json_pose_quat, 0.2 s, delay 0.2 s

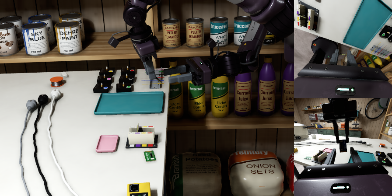R 460 215 134, 57 82 -2, 82 -56 9, 46. L 495 268 155, -3 -21 -98, 82 -56 10, 27. Camera -422 1309 704, 61 -68 -42, -76 -65 -6
{"right": {"position": [0.460, 0.215, 0.134], "rotation": [0.297, -0.616, -0.360, -0.635], "gripper": 0.046}, "left": {"position": [0.495, 0.268, 0.155], "rotation": [0.088, 0.882, 0.458, -0.062], "gripper": 0.027}}

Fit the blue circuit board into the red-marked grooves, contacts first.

{"right": {"position": [0.438, 0.182, 0.141], "rotation": [0.297, -0.615, -0.360, -0.636]}, "left": {"position": [0.455, 0.318, 0.155], "rotation": [0.029, 0.910, 0.411, 0.047], "gripper": 0.000}}
